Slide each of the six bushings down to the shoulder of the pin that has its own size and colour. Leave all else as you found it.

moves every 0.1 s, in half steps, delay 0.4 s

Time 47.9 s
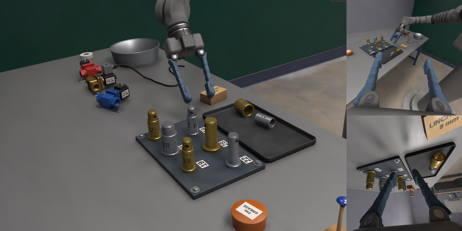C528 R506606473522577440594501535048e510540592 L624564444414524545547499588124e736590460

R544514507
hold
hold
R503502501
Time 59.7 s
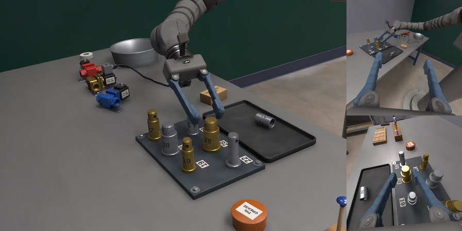C528 R507601441532553421409496460046e512558571 L624564444414524545547500588124e736590460

R626542547527478512500
R614568535526478515500
R596588525525478513500
R571592517521480513500
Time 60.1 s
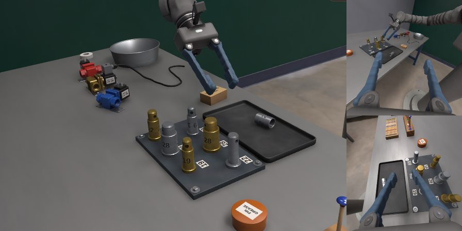C528 R519590452536565433413497450046e508546578 L624564444414524545547499588124e736590460

R544584511517484510500
R522562505512490508500
R508536503
hold
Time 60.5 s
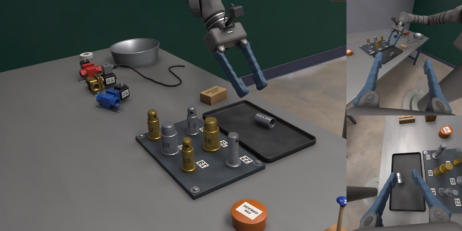C528 R537599459538576447420499440046e508546576 L624564444414524545547499588124e736590460

hold
hold
hold
R503514497500500500493
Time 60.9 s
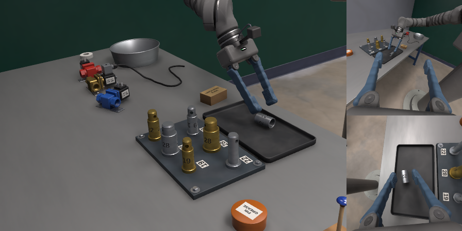C528 R543610460538582456424500435046e509550571 L624564444414524545547500588124e736590460

R504528494
R508540492
R509542491
R510538493
R506532493
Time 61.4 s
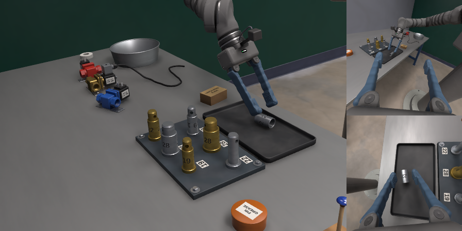C528 R543611460538582457424500435046e509550571 L624564444414524545547500588124e736590460

R503522497
hold
hold
hold
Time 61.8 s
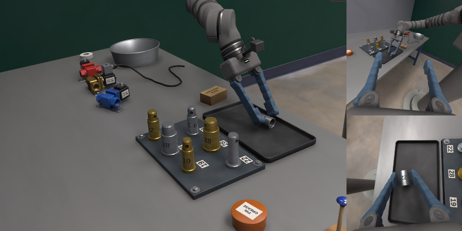C528 R545618459538582457424501435039e510553569 L624564444414524545547499588124e736590460

hold
R500500500500500500461
hold
hold
hold
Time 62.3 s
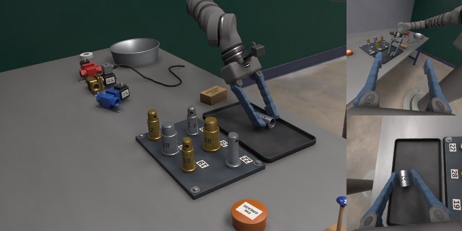C528 R545620458538582457424500435039e511554569 L624564444414524545547500588124e736590460

hold
hold
R500496500
R499486498503498503500
R497474497508494508500
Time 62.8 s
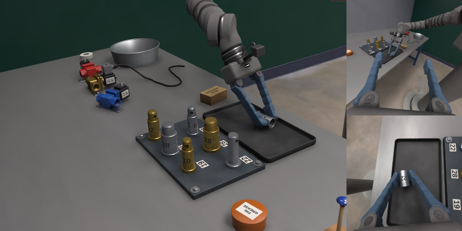C528 R545620458538582457424500435027e511554569 L624564444414524545547500588124e736590460

R494468492513490514500
R491466484519488518500
R486468478523486523500
R482468473527484525500
R477470469529482531500
R475470463531480535500
